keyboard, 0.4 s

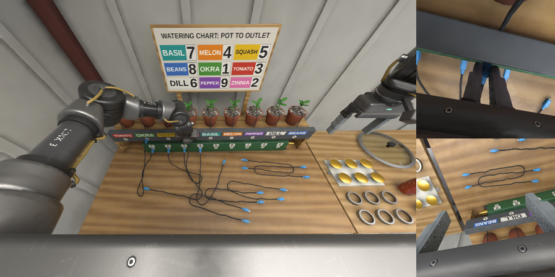R 465 341 304, 0 100 0, -100 0 0, 110. L -109 636 489, -1 93 36, 100 0 2, 12. Base. Head 0 52. Camera 782, 0 79 62, 100 0 0

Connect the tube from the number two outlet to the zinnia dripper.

L> z15
